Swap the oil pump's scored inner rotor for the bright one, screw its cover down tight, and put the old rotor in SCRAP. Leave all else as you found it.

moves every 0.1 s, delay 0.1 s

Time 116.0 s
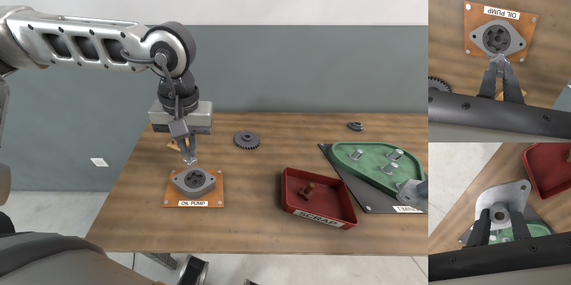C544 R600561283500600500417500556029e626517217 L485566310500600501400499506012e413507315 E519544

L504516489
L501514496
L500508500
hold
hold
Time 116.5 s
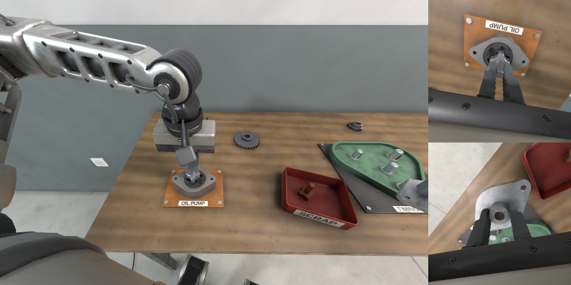C544 R600561283500600500417500556029e626517217 L486572307500600500400500504012e415509317 E519544

L500499500
hold
L500501500
L500504500
L500505499
L500505500
L500505500
L500505500
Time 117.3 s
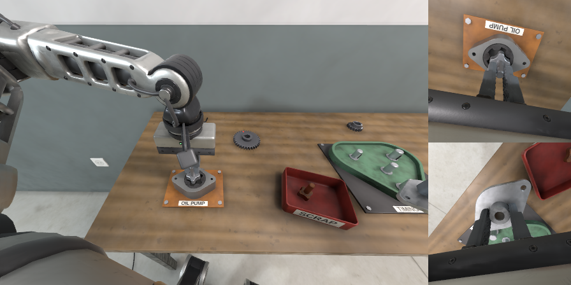C544 R600561283500600500417500556029e626517217 L486574307500600500400499504012e415510317 E519544

L500505499
L500505500
L500505500
L500505500
L500505500
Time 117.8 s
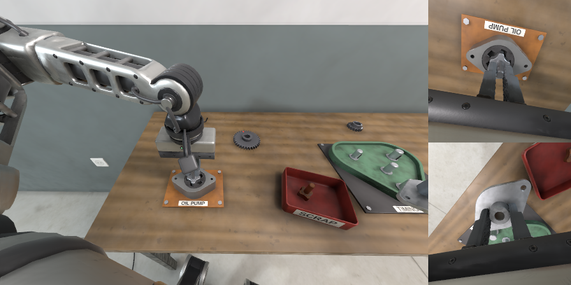C544 R600561283500600500417500556029e626517217 L486577307500600500400500504012e416511318 E519544

L500504500
L500502500
hold
hold
R493500501 L500501500500500499518
R484500503 L500500500
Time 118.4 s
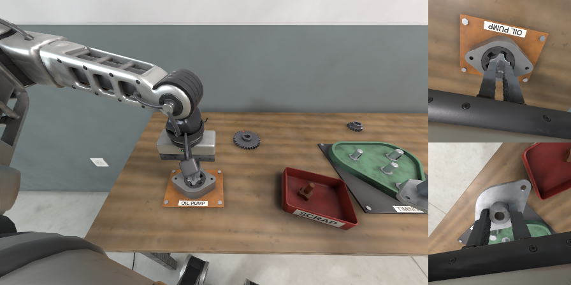C544 R599561283500600500417500556029e626516218 L486578307500600500400500504012e415512318 E519544

R471499506 L500495500
R460499509e496488526 L499488500500500500492
R453500510e492484534 L497481503
R450500510e489483537 L494479508
R449500510e486485540 L486485519
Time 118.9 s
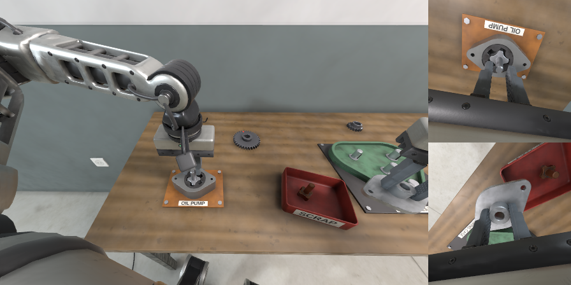C544 R580561287501600500417501556029e623510233 L485572308500600500400500504022e413510316 E519544

R449500511e482485542 L477492529
R449500511e478485542 L472496535
R449500510e474487542 L471498538
R449500510e471488541 L471498538500500501500
R449500511e467490540 L471498538
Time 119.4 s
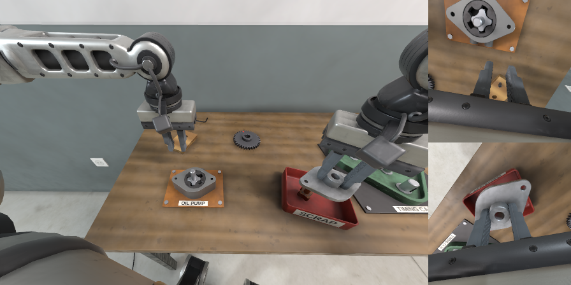C544 R552561293501600500417501556029e610502256 L472569325501600500400501504022e400513308 E519544

R450500511e464491537 L471497538
R450501510e461492534 L471497537
R449500510e459493531 L472498535
R449500511e457495528 L475499532
R450500511 L482499523
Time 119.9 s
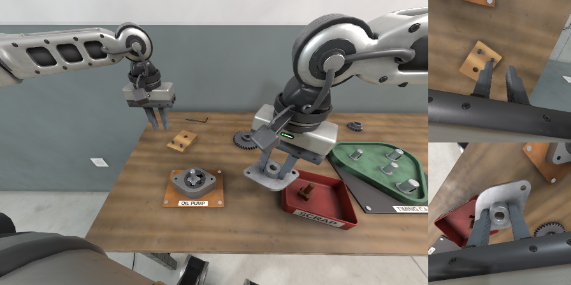C544 R524562299501600499417501556029e588498275 L456567345500600500400500504022e396516305 E519544

R450500510 L489498514
R449500510 L495499506
R450500510 L499500502
R454501510
R460502509
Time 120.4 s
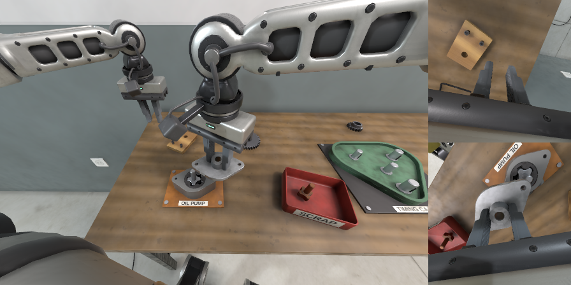C544 R496562304501600499417501556029e562499285 L452567350500600500400500504022e396516305 E519544

R473508506
R487513503
R497515502500501500500
R500513501e498503501
R500507500
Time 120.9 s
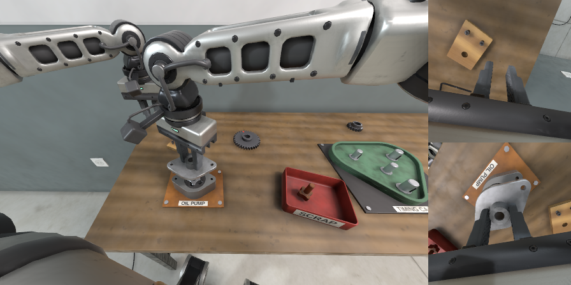C544 R486568307501600499418501557029e554503287 L452567350500600500400500504022e396516305 E519544

hold
hold
hold
R500501499
R500504499
R500505499
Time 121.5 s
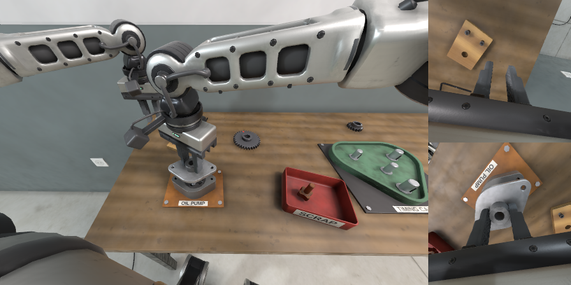C544 R486570306501600499418501557029e554503287 L452567350500600500400500504022e396516305 E519544

R500505499
R500505500
R500505500
R500505500
R500506500
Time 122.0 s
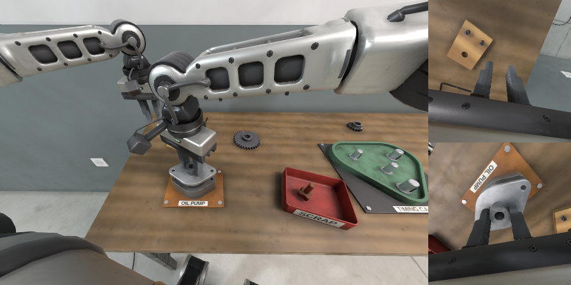C544 R486573306501600499418501557029e554505287 L452567350500600500400500504022e396516305 E519544

R500506500
R500505500
R500504500
R500504500
R501505500
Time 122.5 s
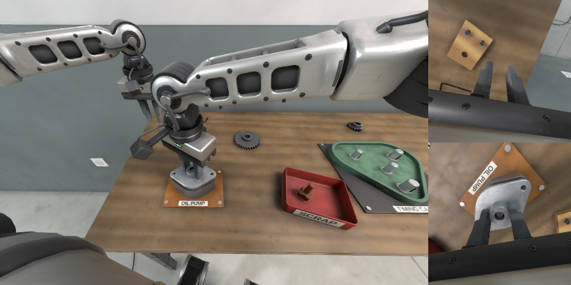C544 R486576306501600499418501557029e554506288 L452567350500600500400500504022e396516305 E519544

R501505500
R500505500
R500505500
R500505500
R500505500
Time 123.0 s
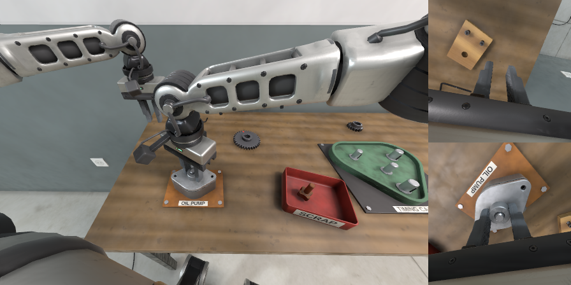C544 R486579306501600499418501557029e554508288 L452567350500600500400500504022e396516305 E519544

hold
hold
R500500500 L500500500
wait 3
R500500500500500500517
hold
hold
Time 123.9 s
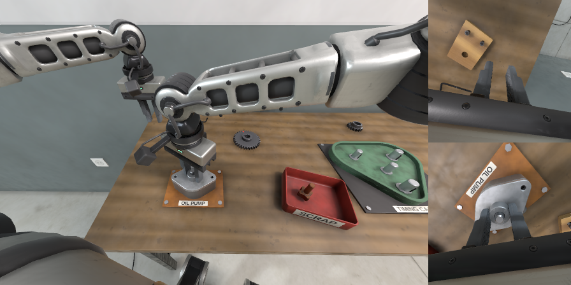C544 R486580306500600499418501557046e554508288 L452567350500600500400500504022e396516305 E519544

hold
hold
R500495500
R500489500
R501481500
R502476499500500500494
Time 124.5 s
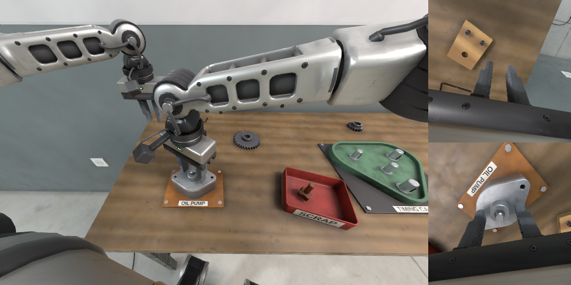C544 R486576306500600499418501557046e554506288 L452567350500600500400500504022e396516305 E519544

R512477496 L501501500500495500500
R524483492 L503502499500487500500
R536490488 L506504499500475500500
R543495485 L509507498500463500500
R547497484 L510508497500456500500
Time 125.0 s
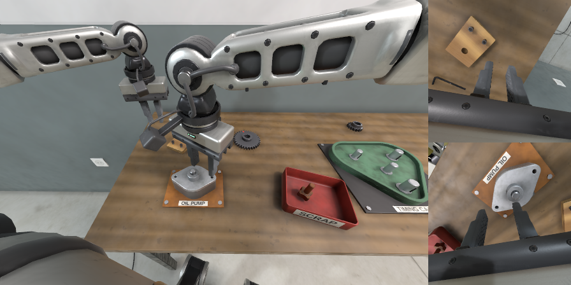C544 R498567302500600500418500557040e570500284 L454568350500600500403500476022e397516306 E519544

R548498484e546494482 L510509497500452500500e505498504
R548498484e545495478 L510509497500450500500e505497504
R548498484e545499475 L510508497500450500500e505498504
R548498484e544502472 L509509498500451499500e504500504
R548498484e543503468 L508510498500451499500e504500503
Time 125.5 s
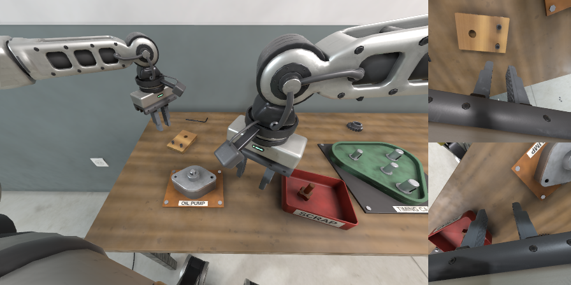C544 R524566293500600500417500556040e595499271 L460573348500600500459500409022e400516308 E519544

R546498484e540505466 L507512498500450500500
R543498485e535506465 L506513498500450500500
R533498489 L503514499500452500500
R520499493500499500500 L501515500500455500500
R510499497 L500512500500465500500
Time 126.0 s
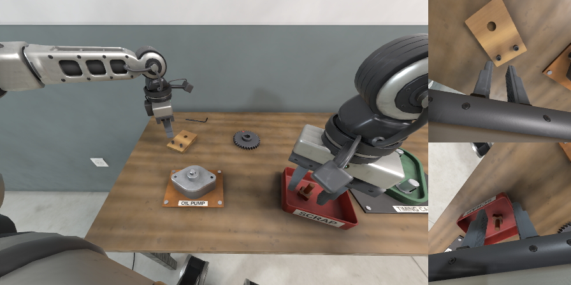C544 R546564286500600500417500556040e611502255 L462580347500600500547500412022e402517310 E519544

L500508500500477500500
R500500500 L500504500500488500500
hold
hold
L500503501
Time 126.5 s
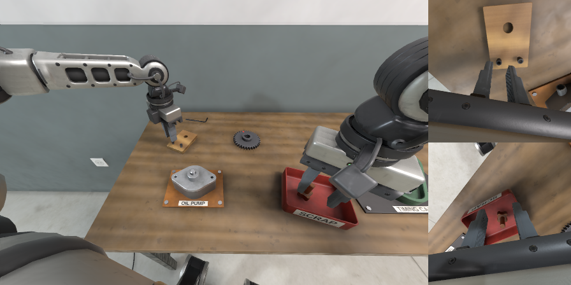C544 R547564286500600500417500556040e612502254 L463583347500600500572500430022e402518310 E519544

L500507501
L499510501
L500511501
L500510500
L500508500
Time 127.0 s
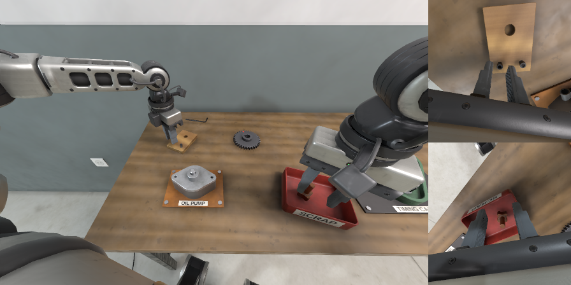C544 R547564286500600500417500556040e612502254 L463588348500600499571500430022e402519311 E519544

hold
L500501500
L500500500501500500478
hold
hold
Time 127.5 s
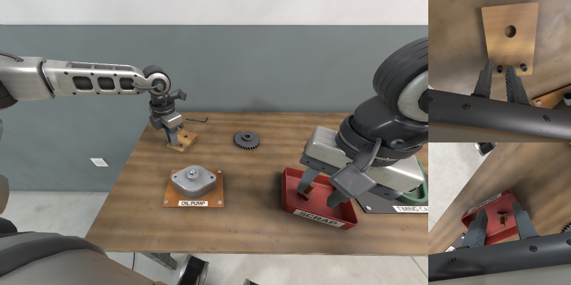C544 R547564286500600500417500556040e612502254 L462589348500600500571500430009e402520311 E519544

hold
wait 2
L500493500
L500485500
L500479500
L500476500
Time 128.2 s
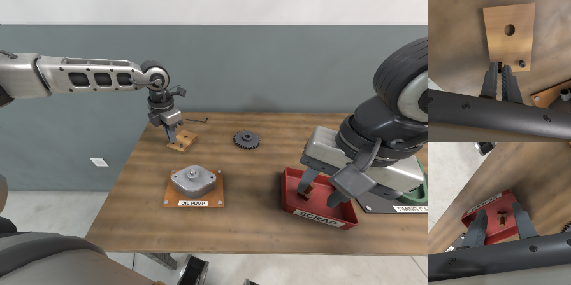C544 R547564286500600500417500556040e612502254 L462584348500600501571500430009e402518310 E519544

L500474499e500489498
L500474498499498500500e501487498
L502480493499489500500e499491497
L504487485500479500500
L507493475500466500500
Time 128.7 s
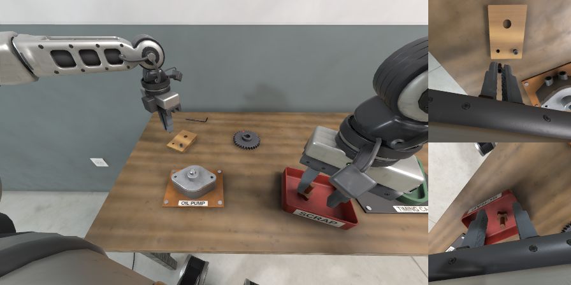C544 R547564286500600500417500556040e612502254 L463572344500600500582500442009e401513308 E519544

L510498467500455500500
L511500464500451500500
L510500463499450500500e498495497
L510500463499449500500e499493498
L510500464500449500500e502493500
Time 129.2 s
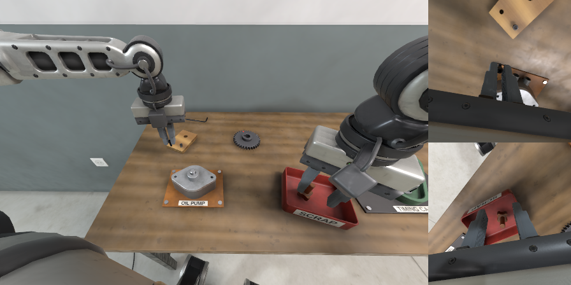C544 R547564286500600500417500556040e612502254 L469571325500600500596500528009e399511307 E519544

L511500464500450500500e502493501
L510501465499451499500e505491501
L508503471499456499500e505494502
L506505478499465500500
L504509486499480500500
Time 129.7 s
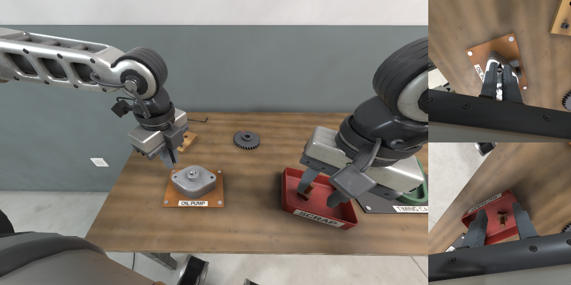C544 R547564286500600500417500556040e612502254 L473573308500600500544500590009e402508308 E519544

L502511493
L501508498
hold
hold
hold
L500502500
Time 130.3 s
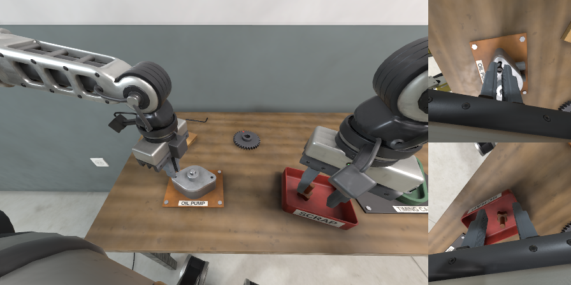C544 R547564286500600500417500556040e612502254 L474576307500600500539500592009e403509309 E519544

L500504500
L500506500
L500506500
L499506500
L499505500
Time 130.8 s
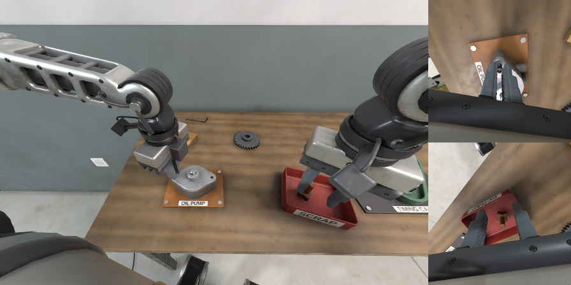C544 R547564286500600500417500556040e612502254 L474579307500600499539500592009e403510309 E519544

L500503500
hold
hold
L500500500501524500500
L500500500501549500500e500500500
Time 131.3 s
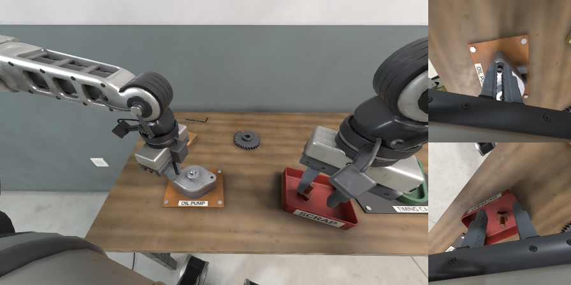C544 R547564286500600500417500556040e612502254 L474579307500600500552500586009e403511310 E519544

L500500500500558500500
L500500500500559500500
L500500500501559500500e500502500
L500500500501558500500
L500500500500558500500
